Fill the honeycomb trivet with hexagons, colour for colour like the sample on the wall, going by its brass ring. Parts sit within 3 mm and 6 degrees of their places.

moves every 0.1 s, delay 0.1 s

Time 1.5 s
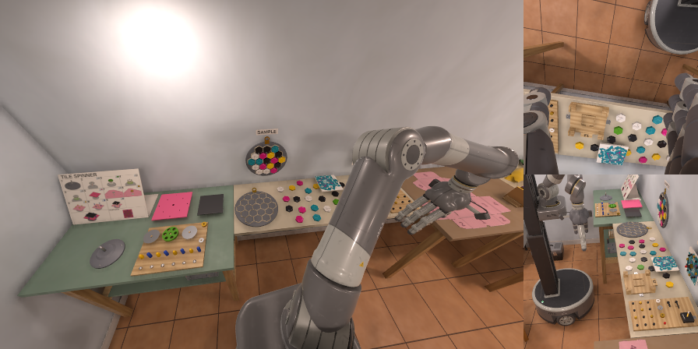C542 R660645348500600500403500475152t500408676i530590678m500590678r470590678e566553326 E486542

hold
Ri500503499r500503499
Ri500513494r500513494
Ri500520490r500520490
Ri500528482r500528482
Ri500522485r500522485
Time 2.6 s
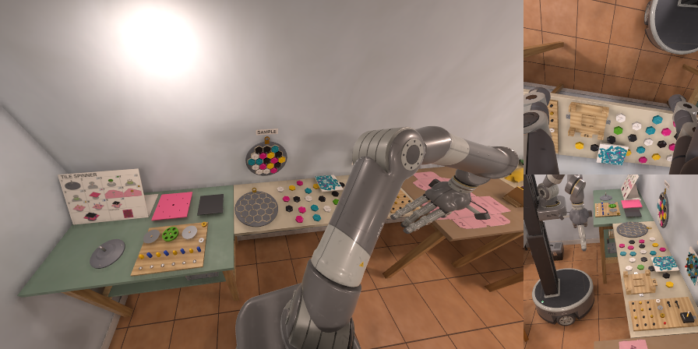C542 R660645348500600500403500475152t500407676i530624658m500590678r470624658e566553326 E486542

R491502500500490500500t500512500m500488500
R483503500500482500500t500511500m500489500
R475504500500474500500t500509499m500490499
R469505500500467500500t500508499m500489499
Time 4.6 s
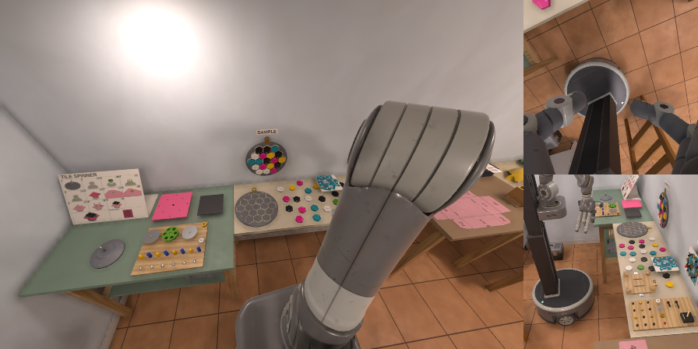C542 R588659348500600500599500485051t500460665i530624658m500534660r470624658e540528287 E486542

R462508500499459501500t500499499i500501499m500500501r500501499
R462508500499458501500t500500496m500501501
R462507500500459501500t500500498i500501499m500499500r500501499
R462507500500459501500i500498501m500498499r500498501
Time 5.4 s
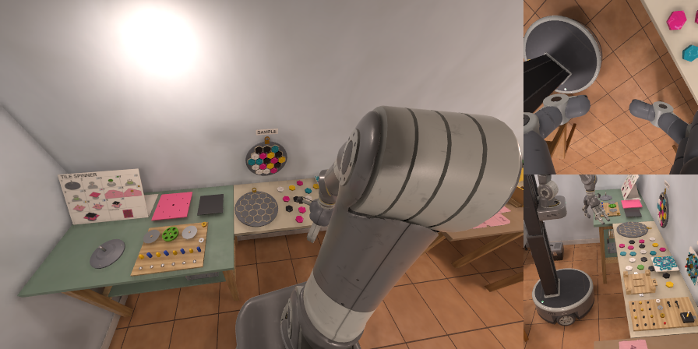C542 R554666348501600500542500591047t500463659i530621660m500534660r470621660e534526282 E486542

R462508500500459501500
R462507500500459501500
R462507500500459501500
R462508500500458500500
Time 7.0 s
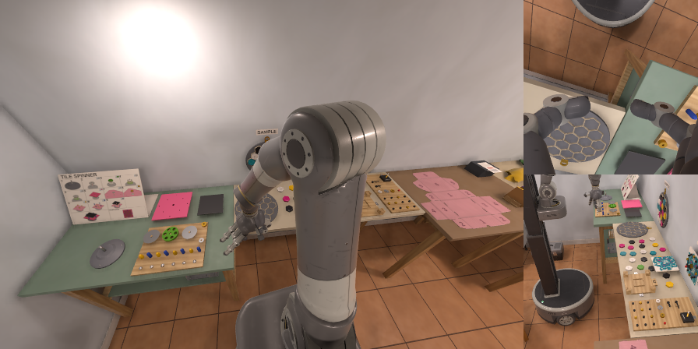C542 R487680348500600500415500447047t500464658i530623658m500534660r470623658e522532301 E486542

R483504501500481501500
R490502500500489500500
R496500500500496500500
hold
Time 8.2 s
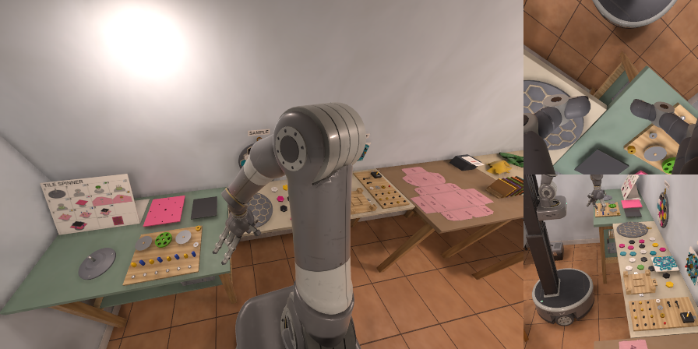C542 R480681348500600500431500428047t500464658i530623658m500534660r470623658e522533305 E486542

R501500500 B500500435
B500500430
B500500427
B500500425
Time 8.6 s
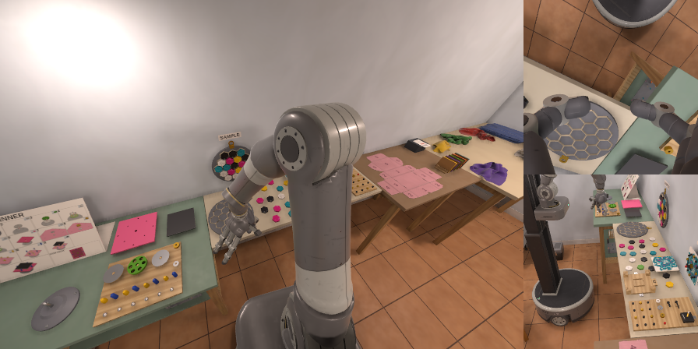C542 R480681348500600500431500428047t500464658i530623658m500534660r470623658e522533305 E486542

B500500425
B500500428
B500500433
B500500440
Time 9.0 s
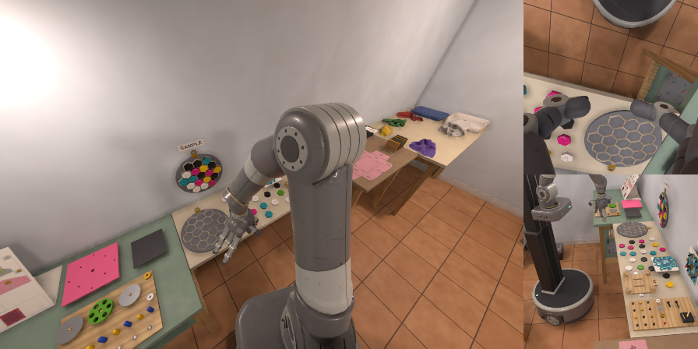C542 R480681348500600500431500428047t500464658i530623658m500534660r470623658e522533305 E486542

B500500448
B500500458
B500500469
B500500481
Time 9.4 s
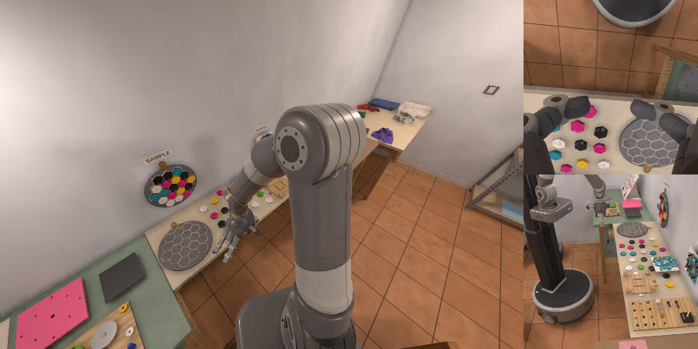C542 R480681348500600500431500428047t500464658i530623658m500534660r470623658e521533305 E486542

B501500493
R499499499 B508500500
B520500501
R499501502 B533500501
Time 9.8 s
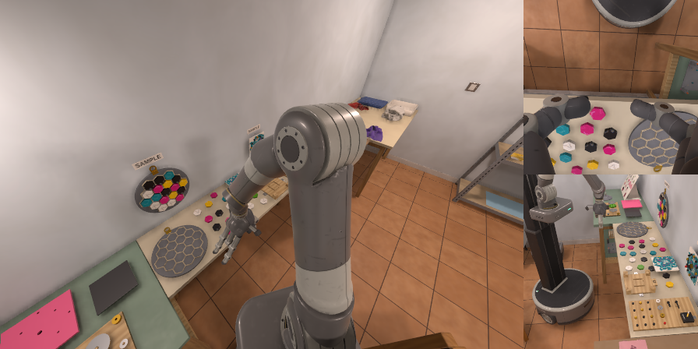C542 R480681348500600500431500428047t500464658i530623658m500534660r470623658e520533307 E486542

B545500500
B553500500
B559500499
B561500499
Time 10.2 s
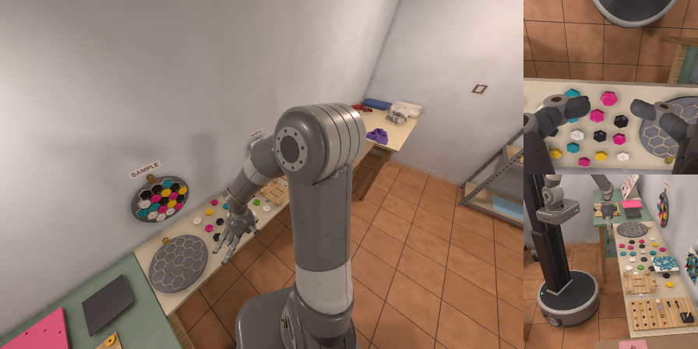C542 R480681348500600500431500428047t500464658i530623658m500534660r470623658e520533308 E486542

B561500499
B557500500
B550500500
B540500500
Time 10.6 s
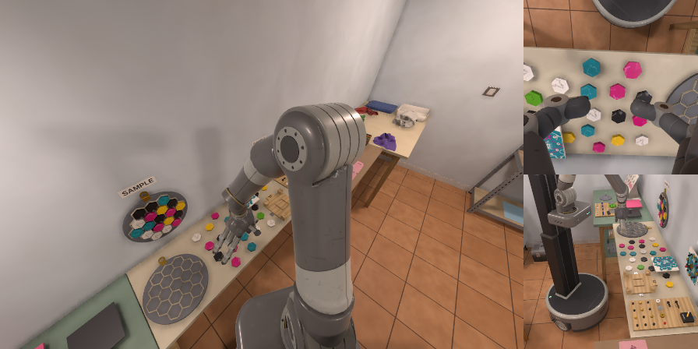C542 R480681348500600500431500428047t500464658i530623658m500534660r470623658e520533306 E486542

B529500500
B517500500
hold
hold
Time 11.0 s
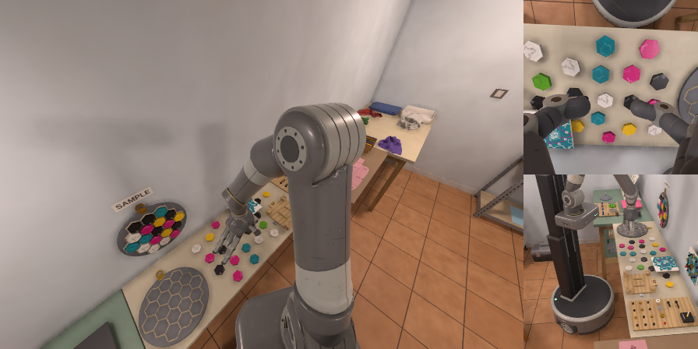C542 R480681348500600500431500428047t500464658i530623658m500534660r470623658e521533304 E486542

hold
hold
hold
E507505
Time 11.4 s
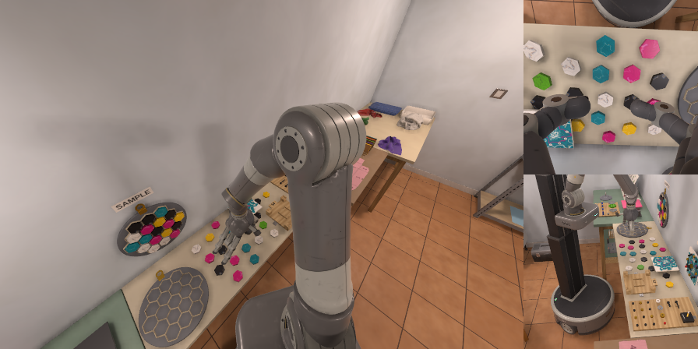C542 R480681348500600500431500428047t500464658i530623658m500534660r470623658e521533304 E486542

E530520
E562542
E590562
E603571
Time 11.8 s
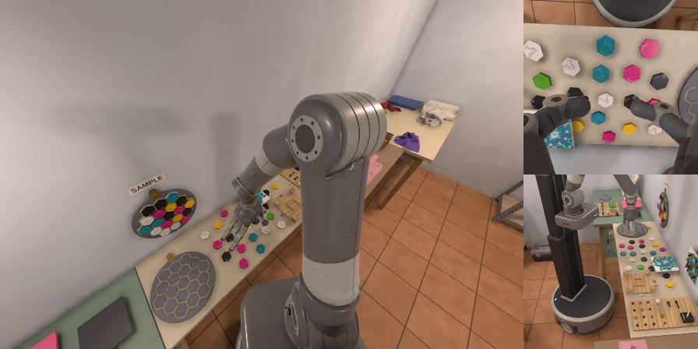C548 R499679351500600500420500439047t500464658i530623658m500534660r470623658e532531302 E495548

E596566
E569547
hold
hold
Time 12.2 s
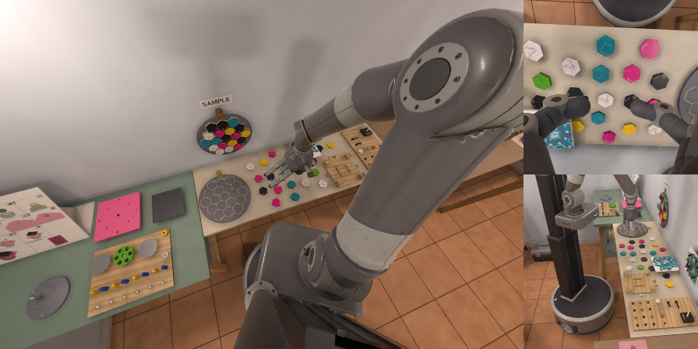C563 R544674347500600500404500474047t500464658i530623658m500534660r470623658e557526289 E517563

hold
hold
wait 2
R500501500
R501505501
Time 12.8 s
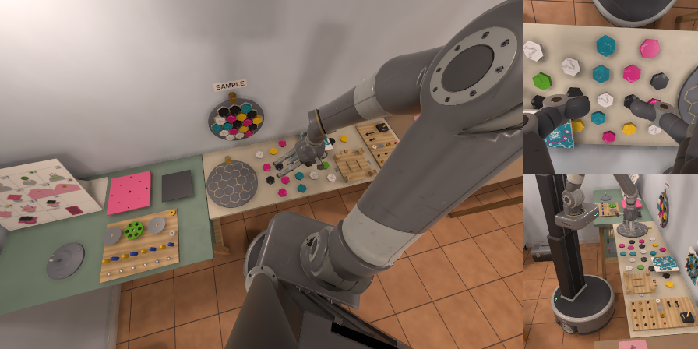C564 R548674346500600500403500477047t500464658i530623658m500534660r470623658e559526287 E519564

R502511503
R504520505
R505528507500501501500
R505536508
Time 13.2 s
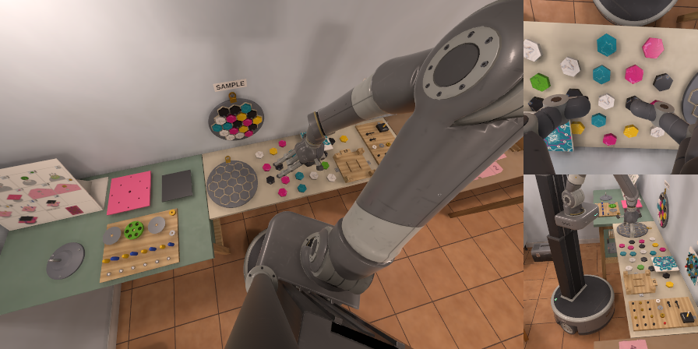C564 R549681348500600500403500477047t500464658i530623658m500534660r470623658e561530296 E519564

R506542508500500501500
R506546508
R505547507
R504542505
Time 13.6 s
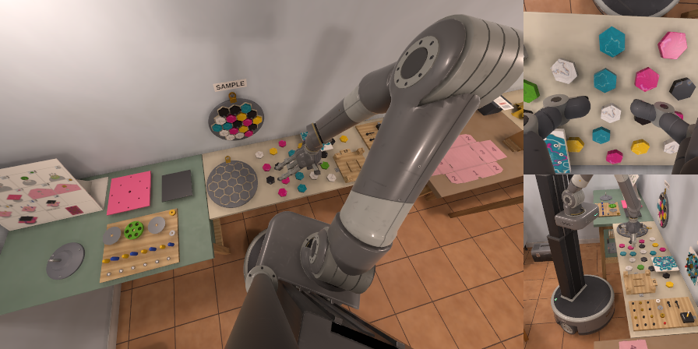C564 R552700351498600499403498477047t500464658i530623658m500534660r470623658e564543313 E519564

R502533502501500501500
R501522501
R501513500
R500505500
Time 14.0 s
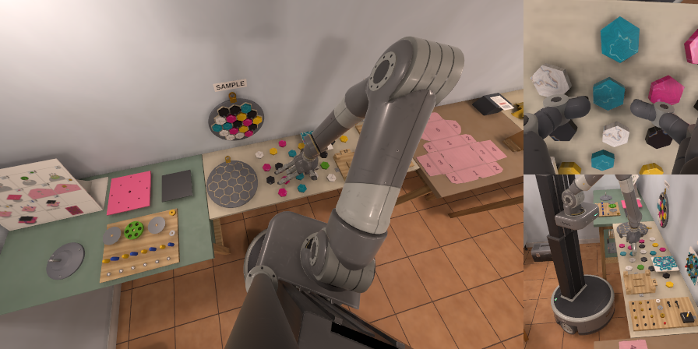C564 R552713352497600499403497477047t500464658i530623658m500534660r470623658e564551321 E519564

hold
hold
hold
R500506501500501500500t500503500m500496500
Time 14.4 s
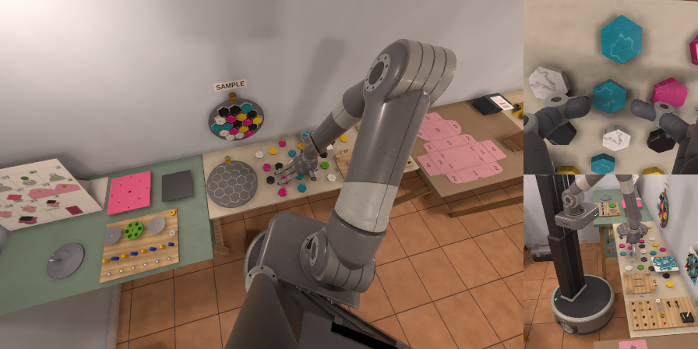C564 R552714353497600500403497477047t500464658i530623658m500534660r470623658e564551322 E519564

R500511501t500504500m500495500
R500508501m500495500
Rt500503500m500495500
Rt500506500m500495500
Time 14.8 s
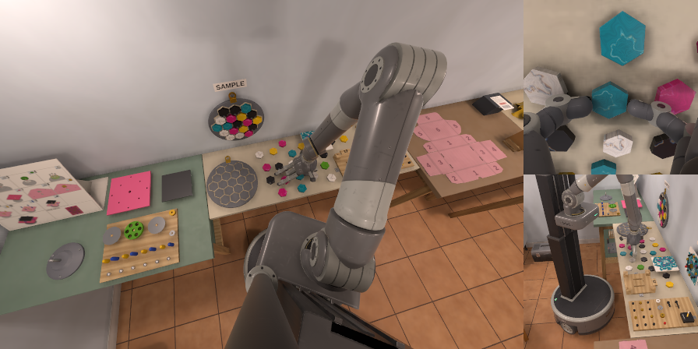C564 R552717353497600500402497478040t500467658i530623658m500530660r470623658e563553324 E519564

Rm500495500
Rt500502499i500500499m500498499r500500499
Ri500498502m500497498r500498502
Ri500496503r500496503
